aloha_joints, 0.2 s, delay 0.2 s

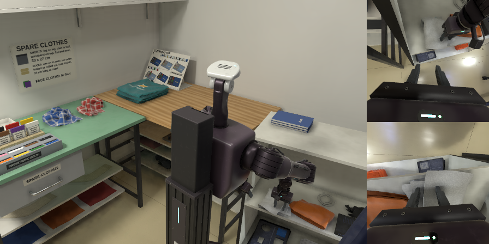R joints 62 14 -103 48 -51 -9 -68, 556 -115 453, 11 5 -99, -22 98 3, 40. L joints 79 18 -126 113 -41 -57 -14, 386 11 573, 54 -16 -82, -12 -99 11, 39. Torso joints 529. Base. Camera -848 -666 1661, 65 62 -43, 70 -72 2
[1.378, 0.309, -2.197, 1.977, -0.714, -1.001, -0.250, 0.36, 1.090, 0.240, -1.797, 0.838, -0.884, -0.154, -1.190, 0.36, 0.529, 0.000, 0.000, 0.000]

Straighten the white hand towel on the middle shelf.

[1.378, 0.309, -2.197, 1.976, -0.714, -1.001, -0.250, 0.36, 1.084, 0.245, -1.792, 0.848, -0.870, -0.152, -1.189, 0.23, 0.529, 0.000, 0.000, 0.000]
